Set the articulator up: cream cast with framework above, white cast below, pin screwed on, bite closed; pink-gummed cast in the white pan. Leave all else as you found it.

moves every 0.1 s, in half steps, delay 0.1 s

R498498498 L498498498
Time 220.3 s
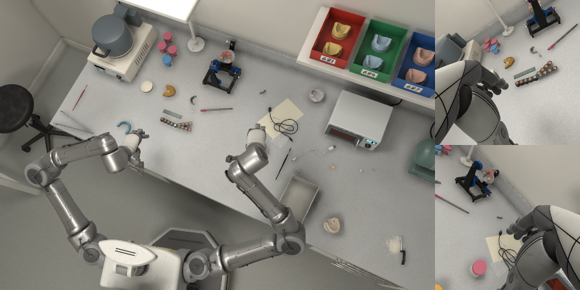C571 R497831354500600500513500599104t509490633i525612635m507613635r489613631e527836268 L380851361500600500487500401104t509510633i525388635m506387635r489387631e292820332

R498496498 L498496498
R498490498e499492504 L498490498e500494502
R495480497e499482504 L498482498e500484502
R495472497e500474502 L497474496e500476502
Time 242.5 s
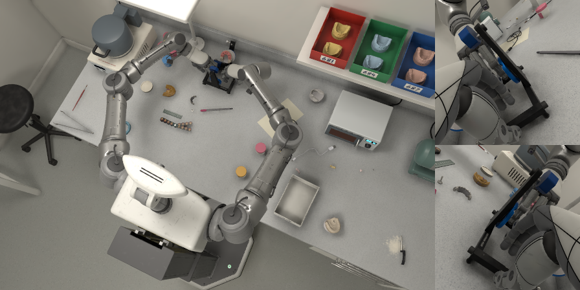C571 R472889455485598513411481542034t514525634i525576635m506576636r489576631e527827357 L442888469520598496412520542033t515474634i525424636m506424635r489424631e360821418

R498520500 L505518495
hold
R499500496 L501502496
hold
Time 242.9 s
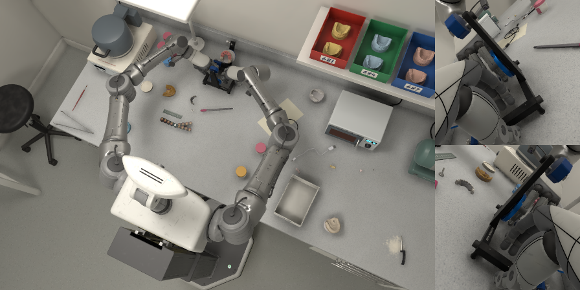C571 R472893455485598513411481542034t514525634i525576635m506576636r489576631e524829358 L443893469520598496411520542033t515474634i525424636m506424635r489424631e362824418

Rt500503500i500499500m500497499r500498500 Lt500498500i500502500m500502500r500502500
Rt501506500i500496500m500494499r500495500 Lt501494500i500505500m500505500r500505500
Rm500494500r500495500 Li500505500r500505500
Rt501505500i500496500m500495500r500495500 Lt501495500i500505500m500505500r500505500
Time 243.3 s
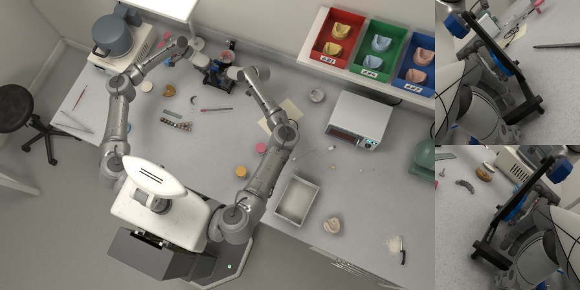C571 R472893455485598513411481542030t515528634i525574635m506573635r489574631e525829357 L443893469520598496411519542030t515472634i525426636m506426635r489426631e362824418

Rt501504500i500496500m500495500r500495500 Lt501496500i500505500m500505500r500505500
Rt500499500i500496500m500495500r500495500 Lt500501500i500505500m500505500r500505500
Rt500499500i500496500m500495500r500495500 Li500506500m500505500r500505500
Ri500495500m500495500r500495500 Li500506500m500505500r500505500
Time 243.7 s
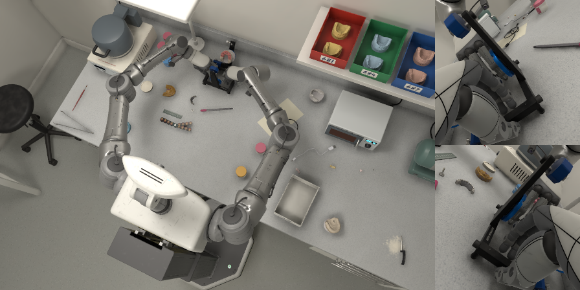C571 R472893455485598513411481542021t515531635i525569635m506567635r489568631e525829357 L443893469520598496411519542019t515468635i525433636m506432635r489432631e362824418

Ri500495500m500495500r500495500 Li500506500m500505500r500505500
Ri500495500m500495500r500495500 Li500506500m500505500r500505500
Ri500495500m500495500r500495500 Li500506500m500505500r500505500
Ri500495500m500495500r500495500 Li500506500m500505500r500505500
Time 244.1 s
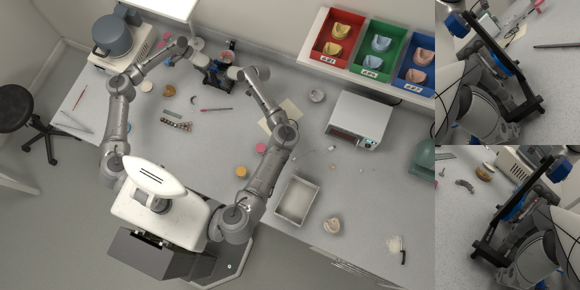C571 R472893455485598513411481542016t515530635i525563635m506561635r489562631e525829357 L443893469520598496411519542014t515470634i525440636m506438635r489438631e362824418

Ri500495500m500499500r500495500 Li500502500m500505500r500505500
Ri500495500r500500499 Lt502481495i498511495m500504497r500503499
Rt501511497i499496498m500496498r500497499 Lt504463486i495520490m500508495r500506497
Rt503529490i497487494m500490496r500494498 Lt507451475i494526484m499512492r500508496
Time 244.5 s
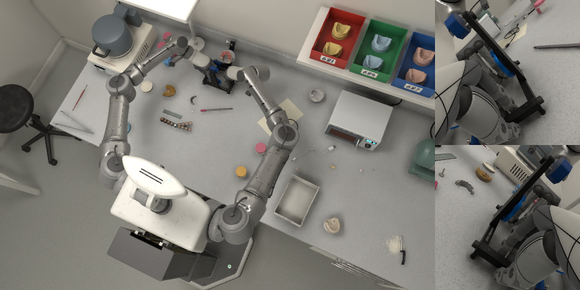C571 R471893455485598513411481542013t515530635i525558636m506559636r489559632e525829358 L443893469520598496412520542010t515469634i525444636m506443636r489442632e362824418

Rt506544480i496479488m499486493r500493497 Lt506454476i493526485
Rt506547476i496476487m499485492r500491496 Lt506453475i491527485m499514492
Rt506546476i496475486m498484491 Lt506454476i493528485
Rt506546476 Lt506454476
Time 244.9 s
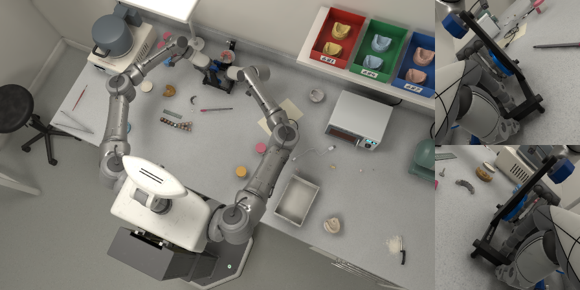C571 R472893455486598513411481542007t516534634i523557635m507558636r489559632e525829358 L443893469520598497412519542007t516466634i525443636m506442635r489441632e362824418

Rt506546476i496476487m495484491 Lt506454476
Rt506546476 Lt506454476m496514493r500509496
Rt506546476m495483491 Lt506454476
Rt506546476 Lt506454476
Rt506546476 Lt506454476m496515492
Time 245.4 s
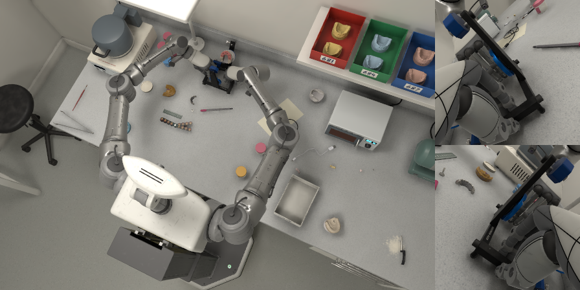C571 R472893455486598513411481542007t516534634i525557635m509557636r489558632e525829358 L443893469520598497412519543007t516466634i525443636m509442635r488442632e362824418

Rt506546476 Lt506454476
Rt506546476 Lt506454476
R501498496500502502500t506546476m497483490 L501496496t506454476
Rt506546476i495477488 Lt506454476
Rt506546476 Lt506454476
Rt506545476r500490496 Lt506454476
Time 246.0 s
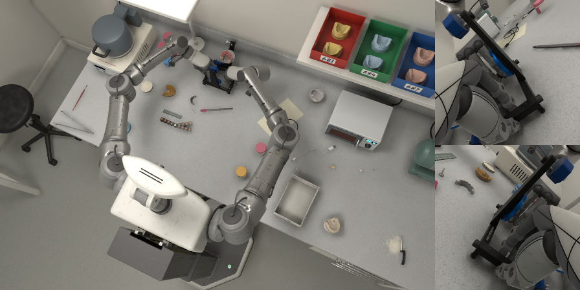C571 R472893455485598513411481542007t516534634i525557635m505557636r489558632e525829357 L443893469519598496412519543007t516466634i525443636m509443635r488442632e362824418

Rt506545476 Lt506454476
Rt506545476 Lt506454476r501510496
R503496493t505545476r501490495 L499496496t506454476
R507496493t505545476 L494496499t506454476
R509498493t505545476r501489495 L492498499t506454476r500510495
R509498493t505544477 L492498499t506455476m496516491
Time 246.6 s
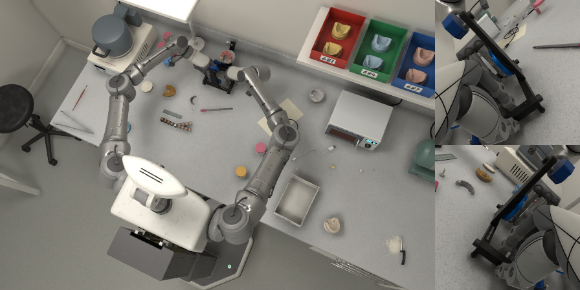C571 R472893455485598513411481542007t516535634i525558635m504558636r489559632e525829357 L443893469520598496412520543007t516466634i525443636m509442635r489441632e362824418

R509496494t505544477r500489495 L492496499t506455476r500511495
R507492495t504544478 L492492499t506455476
R507486495t504544478 L492486501t506455477
R507482495500502500500t504544477e501486506 L492482501t506456477
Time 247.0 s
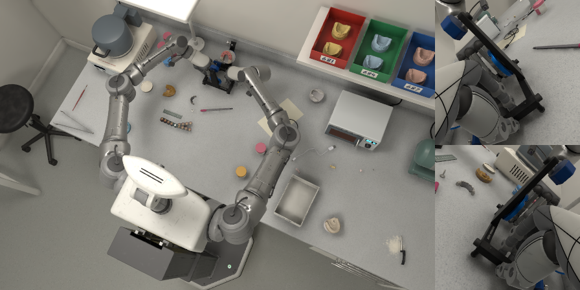C571 R472892455485598513411481542007t516535634i525558635m504558636r488559632e526829357 L443892469520598496412520543007t516465634i525442636m508442636r489441632e362824418

R507476495t504543477i494475487m501481489r501488494 L492476499t506456476r500512494
R509472494t504543478 L492472499t506456476m497517490
R509476494t504543478 L494476499t506456477
R509484494t504543478r500489495 L494484501t506456476i493529484r501507497
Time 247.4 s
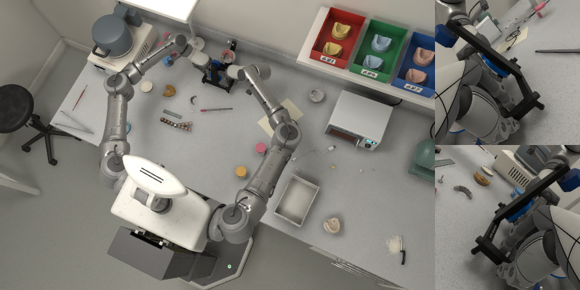C571 R472889454484598512412481542007t516535633i526558635m505558637r489558631e527826357 L443889468520598496412520543007t516465634i525442636m506441636r488444630e360822418

Rt503543477m500480487r500494497 Lt506456477m500516491
R508494497t503543478i494474486 Lt505456477i493530484
Rt503543478 Lt505456477
R506496497t503542478m499479487 L498496500t505456477
R500502498t503542478 L501504496t505456477
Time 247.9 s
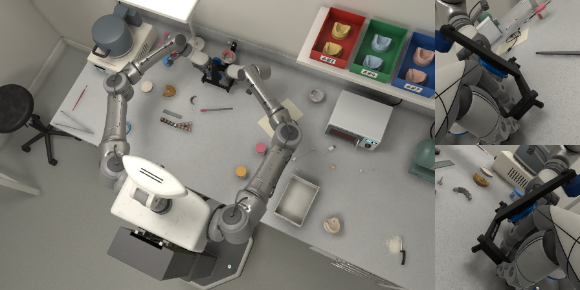C571 R472888454484598512412480543007t516536633i525558636m506559637r489556631e527826357 L443888468520598495412520543007t516465634i526442636m504441636r489444631e360822418

R497508496t503542478 L501508494t505456477e510504500
R497512496t503543478r500495498 L501512496t505456477r500505498e514506500
R500514498t503544477i495476487r500496499 L502514498t505455476i493529484r500504498e518508501
R500516498t503544477r500497499 L502516498t505454476r500503499
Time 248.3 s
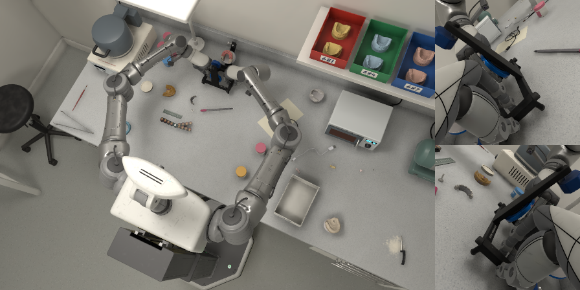C571 R471890454485598513412480542007t516534634i525557635m506557637r489555629e527827357 L443890468520598497412520543007t516466634i525443636m504442636r489445629e360822418

R502516500t503545477r500498500 L502516500500500502500t505454476i493528485r500502500
R502516500t503545477r500499500 L502516500t505454476r500501500
Rt500525491i497488494m500490494 L502514500t502475491i497515494m501508496
Rt500499500i500499500m500500501r500500501 Lt500500499i499500500m500500501r500500501
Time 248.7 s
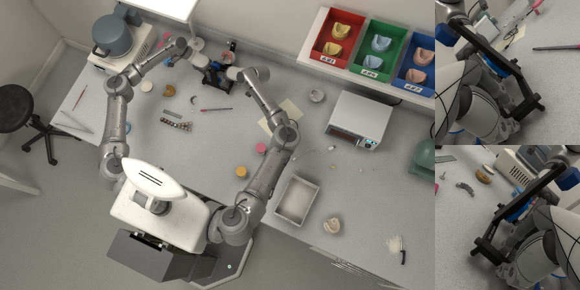C571 R471891454485598515411480542007t516534634i525557635m506557636r489555628e526828357 L443891468521598499412519544007t516466634i525443636m504443636r489445628e360823418

R502512500i500501500m500501500r500500501 Lt500501500i499499500m500499500r500500501
Rr500501501 Li499499500r500499501
Rt500501499i500501499m500501499r500502501 Lt500499500i500499500m500499500r500497501
Ri500501500m500501500r500503501 Li500499500m500498500r500497501
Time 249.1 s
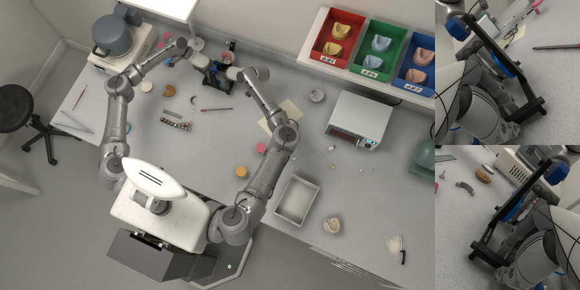C571 R471892454485598514412480542012t515531634i525559635m506559637r489555628e526829357 L443892468520598498412519543012t515470634i525442636m504441636r489445628e361823418

Rt500497499i500506500m500505500r500507502 Lt500502499i500494499m499495500r500492502
Rt499496500i500510500m500511499r500515504 Lt499504499i499489499m500490499r500486503
Rt499493500i500512500m500513499r500516504 Lt499507500i500486500m501489500r500484504
Rt499493500i500513500m500513499r500519502 Lt499507500i500487500m502489499r500483502
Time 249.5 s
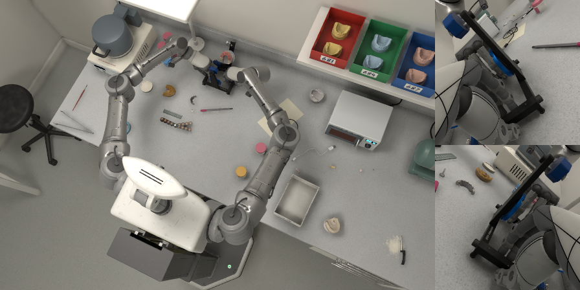C571 R472893455485598513412481543022t515528634i525566635m506566636r489565630e526829357 L443893468520598497412519543022t515472634i525435635m503434636r489436630e361823418

Rr500510501 Li500491500m501491500r500490501
Rt500499501r500505500 Lt500501501m502494500
Rt500501501 Lt500499500
Rt500503500r500499500 Lt500498500
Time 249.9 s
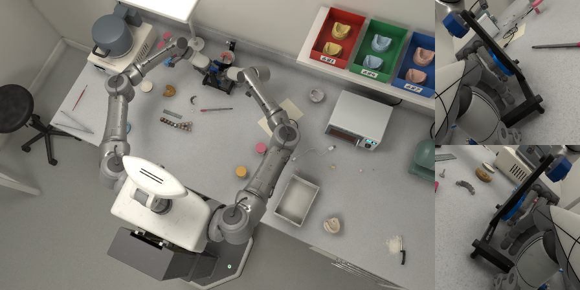C571 R471893454485598513412481543038t514522634i525576635m507576635r489578631e526829357 L443893468520598497412519543038t514478634i525423636m506423635r489423631e361823418

hold
Rt500501500 Lt500499500
hold
hold
L491454497t500502500i500498500m500498500r500498500
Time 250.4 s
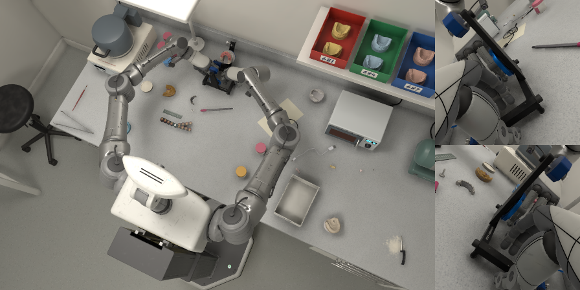C571 R471893454485598513412481543036t514524634i525577635m507576635r489577631e526829357 L443893468520598497412519543036t514475634i525423636m506423635r489423631e361823418

L484412501
L480390501r500498500e477444506
L479392497e483442507
L482392499499500504500
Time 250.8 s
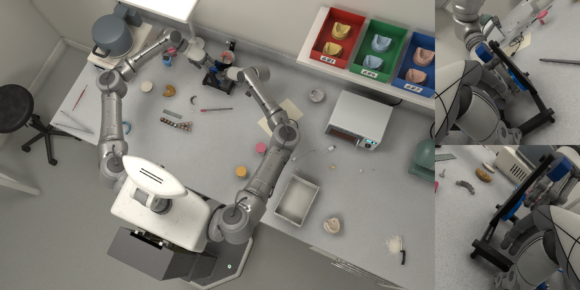C571 R471893454485598513412481543036t514524634i525577635m507576635r489577631e526829357 L439876469519598497412519543040t514477634i525421636m507421636r489421631e355816418

L486392498501500508500
L498394488502500512500
L515400477502502514500e517440503
L542422459503502516500e529446504
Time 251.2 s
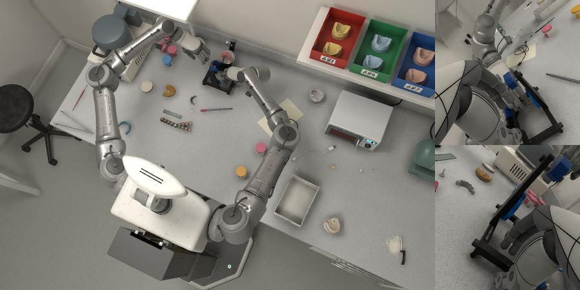C571 R471893455485598513412481543036t514524634i525577635m507576635r489577631e526829357 L437854468513599498411513543040t514477634i525421636m507421636r489421631e351803418

R501498496 L566448445503502516500e544460507
L577482439502502514500e552476508
L574502446502500512500
L545508465501500508500
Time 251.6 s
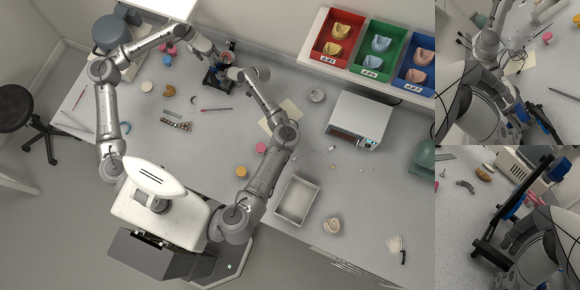C571 R472893454485598513412481543036t514524634i525577635m507576635r489577631e525829357 L450846457502600500410502544040t514477634i525421636m507421636r489421631e357793419

L516500485
hold
L497498496
hold
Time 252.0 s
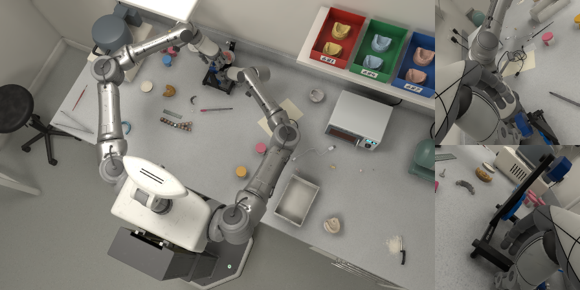C571 R471893454485598513412481543036t514524634i525577635m507576635r489577631e526829357 L454846455500600500410500544040t514477634i525421636m507421636r489421631e361792419

Lt499503501i499495501m500505498r500501500
Lt498513502i497484502m499519486r499512495
Lt496524501i495475501m499529466r500532474
Lt496528498i494474498m500526456r500535452
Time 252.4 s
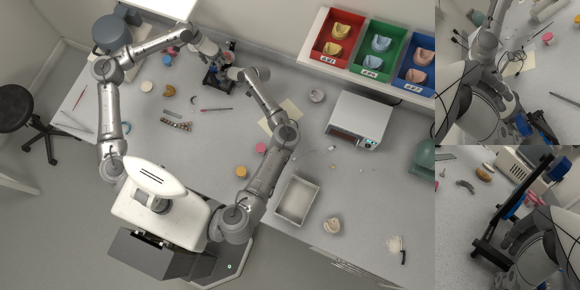C571 R472893454485598513412481543036t514524634i525577635m507576635r489577631e526829357 L454846455500600500410500544046t513485636i523411637m506434627r488428629e361792419

Lt497521497i494482496m501513463r502521453
Li496491497r501506469
Lm501502492r500499487
Lm500500495r500499493
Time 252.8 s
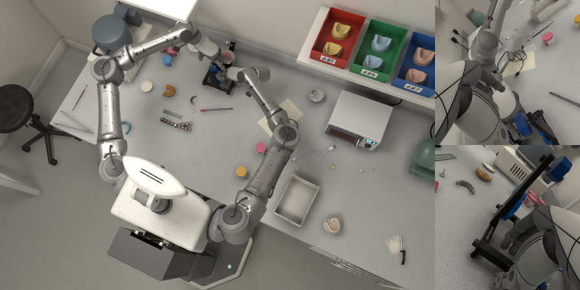C571 R471893454485598513412481543036t514524634i525577635m507576635r489577631e526829357 L454846455500600500410500544073t509510633i516388634m506453584r489457577e360792419

Lr500499496
hold
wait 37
R503496495498500500500t500502500m500498500r500499500 L502502498t500496501i500506502
R505496493494498503500t501505500i500496500m500495500r500495500 L502508498t501493501i500510502
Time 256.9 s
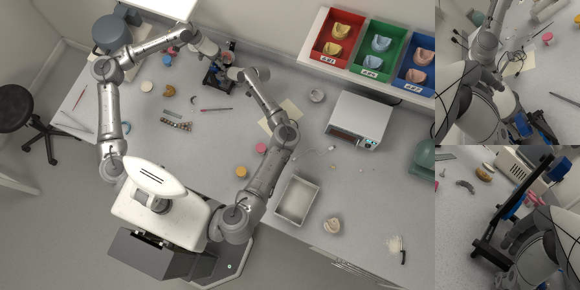C571 R471893454485598513412481543036t514524634i525577635m507576635r489577631e526829357 L454846455500600500410500544074t509510633i516388634m506453580r489456572e360792419

R505496493494498503500 L501512496t501490501i500512501
R503498493494500503500 L499512496t502490500i500512500
R501496494t500504499i500499500 L500510498t502490500i500509500
Rt501512497i499495499m500496499 L502510498t502491500i500509500
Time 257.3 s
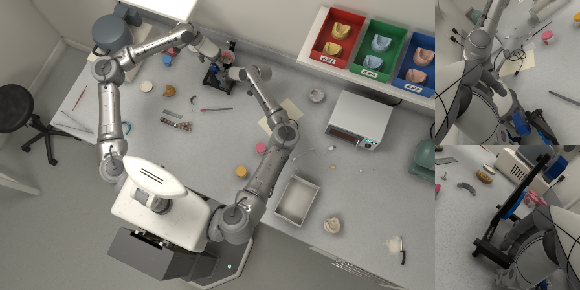C571 R472893454483598509412481543027t515529634i525573635m506572635r489573631e525829358 L454849455500600500410500544057t510500634i516401636m506453580r489456572e361793419

Rt500499500i500501500m500500499 L501512496t502490500i500510500
Rt499497501i500500501m500501500 L501514496t502490500i500510500
L500516498t502490500i500503500
L500516498500498500500t501497500i500503500
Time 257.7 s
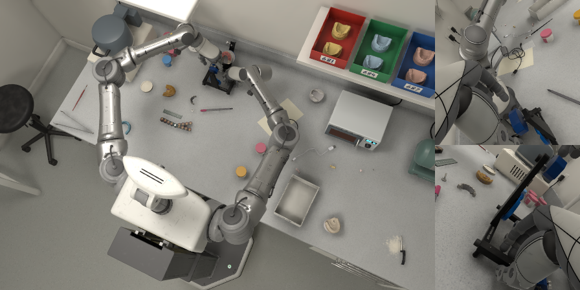C571 R472893454483598508412481543023t516532634i525572635m506571635r489572631e525829358 L454852455500600500410500544039t512488634i516413636m506453580r489456572e361795420

Ri500499500 L502516498t500498500
L501516496t500499500
L501514496
L501512496t500498499i500505499r500500499
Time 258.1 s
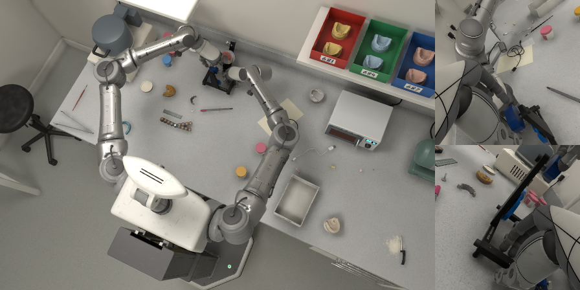C571 R472893454483598508412481543026t515530634i525572636m507572635r489572631e525829358 L454856455500600500410500543033t513484634i516416636m506453580r489456572e361797420

L502510498t500489499i501513498m500500497r500500497
L502508498500500500500t500501500i500501500m500499500r500501500
L500506498t500501500i500496500m500500501r500500501
L500504498i499492501
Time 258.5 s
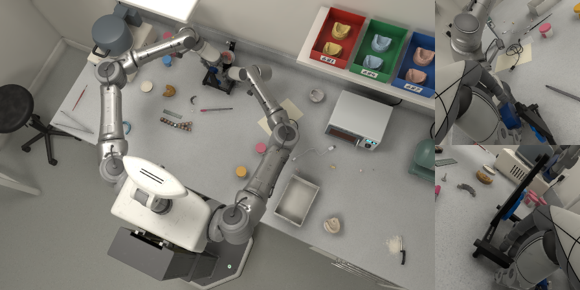C571 R472893454483598508412481543026t515530634i525572636m507572635r489572631e525829358 L454859455500600500410500543023t514477634i517423635m506453578r489456570e361799420

Li500497500
hold
Rt500502500i500497500m500499500r500498500 Lt500498501i500502500
Rt501506500i500494500m500495500r500495500 Lt501495501i500505500
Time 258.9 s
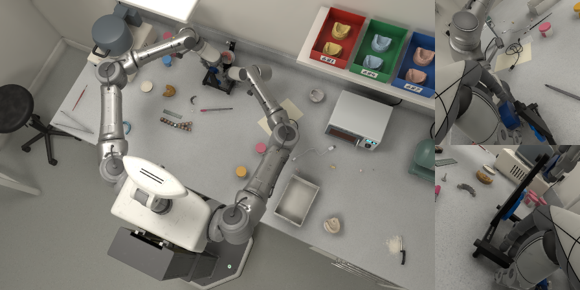C571 R472893454483598508412481543026t515530634i525572636m507572635r489572631e525829358 L454859455500600500410500543030t513481634i517417635m506453580r489456572e361799420

Ri500494500r500495500
Rt501505500i500493500m500495500r500495500 Lt501495500i500505500
Rt501505500i500493500m500495500r500495500 Lt501495500i500505500
Rt501504500i500493499m500495500r500495500 Lt501495500i500505500
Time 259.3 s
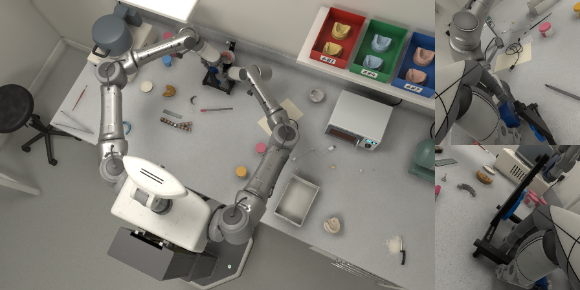C571 R472893454483598508412481543014t516535634i525564636m506566635r489566631e525829358 L454859455500600500410500543022t514476634i517422635m506453580r489456572e361799420

Rt500500499i500498499m500495500r500495500 Lt500499500i499505500
Rt500502499i500496499m500499500r500499500 Lt501491498i501509498m500500499r500500499
Rt502520493i498487496m500496498r500497499 Lt503473491i504527491m500500497r500500497
Rt505537484i496478491m499491495r500494498 Lt505457482i507541482m500500496
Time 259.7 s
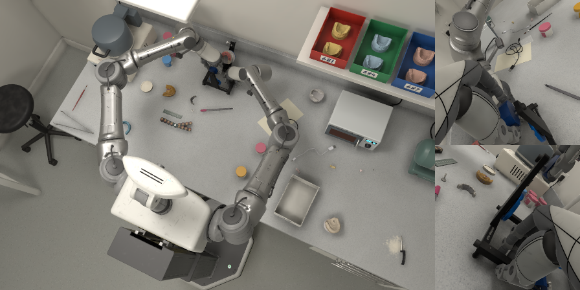C571 R472893454483598508412481543011t516535634i525562636m507563636r489564632e524829358 L454859455500600500410500543019t515474634i516424636m507453580r489456571e361799420

Rt507547474i495472486m499487493r500492497 Lt505454478i507545478r500500497
Rt506546474i495472485 Lt506454478i507545477m500500497r500500497
R501498496500500500500t506545474i497471485m500487493r500492497 Lt506454478m500500497r500500497
Rt506544474 Lt506455479i508546477m500500497r500500497
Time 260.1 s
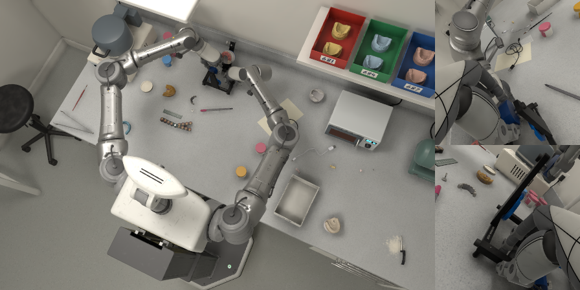C571 R472893454483598508412481543007t517539634i525561636m506562635r489563632e525829358 L454859455500600500410500543016t515471634i517424635m507453576r489456567e361800420

Rt506545474 Lt505456479m500500497r500499497
R501498496t506544474 Lt505456479m500500497r500499497
Rt506544474r500491496 L503498495t505456479m500500497r500499497
Rt506544474 Lt505456479m500500497r500499497
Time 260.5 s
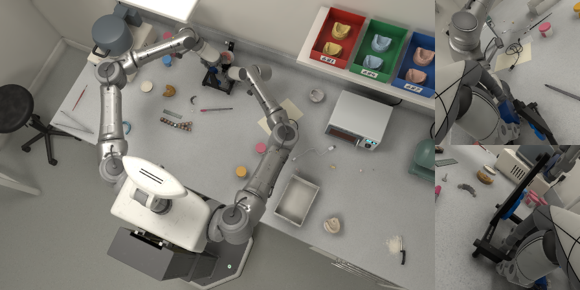C571 R472893454483598508412481543007t517539634i526561636m507563635r488564632e524829358 L454859455500600500410500543016t515471634i516424635m507453572r489455563e361799420

R501494496t506544475 L503494495t505456479m500499497
R501490496t506544475 L504490497t505456479r500499498
R502484498t506544475 L503484495t505456479i509547477r500499499
R502478498t506544475 L501480494t504456479m500499499e511490502
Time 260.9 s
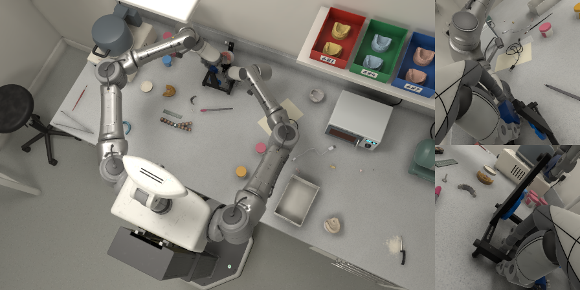C571 R472893453483598508412481543007t517538634i526561636m507563635r488564632e525829358 L454859455500600500410500543016t515471634i515424635m507452568r489454561e361799420

R499474496t506545475 L499474494t504456479e510484500
R499472496t506544475 L499472494t504456479e510488500
R499480496t506544475 L501480494t504456479
Rt506544475 Lt504456479
